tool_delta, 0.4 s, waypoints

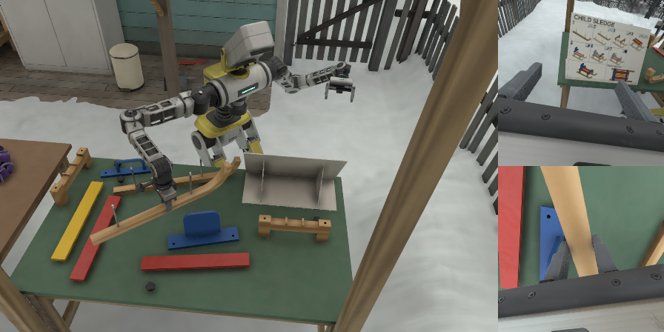R -295 1151 970, -4 100 3, -57 -5 82, 34. L 458 1054 1577, -22 19 -96, -97 3 23, 110. Base. Camera 1318, 1 69 72, 100 -2 0

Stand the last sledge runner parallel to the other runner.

R394531484505498544466 L500500499 B500500500
